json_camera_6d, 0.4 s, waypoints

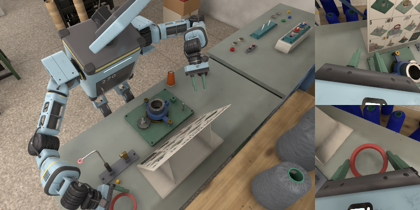R -138 411 773, 73 46 51, -7 79 -61, 106. L 217 -88 969, 21 97 13, -97 22 -11, 38. Base. Camera 1750, -4 -62 -78
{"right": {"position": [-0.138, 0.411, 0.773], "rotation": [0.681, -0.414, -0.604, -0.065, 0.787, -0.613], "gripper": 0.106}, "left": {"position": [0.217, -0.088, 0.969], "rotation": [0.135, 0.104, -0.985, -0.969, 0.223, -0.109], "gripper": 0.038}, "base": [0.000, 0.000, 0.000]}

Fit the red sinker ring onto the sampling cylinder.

{"right": {"position": [-0.143, 0.317, 0.659], "rotation": [0.681, -0.424, -0.598, -0.049, 0.788, -0.614], "gripper": 0.098}, "left": {"position": [0.217, -0.087, 0.970], "rotation": [0.135, 0.104, -0.985, -0.969, 0.222, -0.109], "gripper": 0.038}, "base": [0.000, 0.000, 0.000]}
